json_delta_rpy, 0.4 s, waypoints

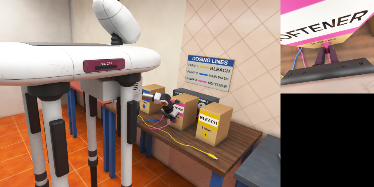R 698 38 64, 54 2 -84, 1 -100 -2, 16. Base. Camera -277 -638 624, 65 70 -30, 74 -67 5

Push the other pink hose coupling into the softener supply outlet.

{"arm": {"position": {"x": -1.2, "y": -0.7, "z": 0.0}, "rotation": {"roll": -0.3, "pitch": 0.1, "yaw": 0.0}, "grip": 0.31}}
